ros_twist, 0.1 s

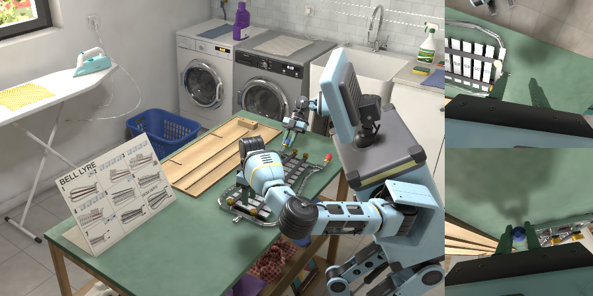R 311 -542 33, 35 53 -77, -83 56 1, 25. L 512 68 167, 1 0 -100, 51 86 0, 44. Base. Camera 575 1359 1145, 2 -86 -51, -100 -3 0

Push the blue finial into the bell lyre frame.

right_twist: {linear: {x: 0.009, y: 0.019, z: -0.009}, angular: {x: 0.00, y: 0.00, z: 0.00}}
right_gripper: {position: 0.000}
left_twist: {linear: {x: 0.000, y: 0.000, z: 0.000}, angular: {x: 0.00, y: 0.00, z: 0.00}}
left_gripper: {position: 0.044}
cmd_vel: {linear: {x: 0.000, y: 0.000}, angular: {z: 0.00}}
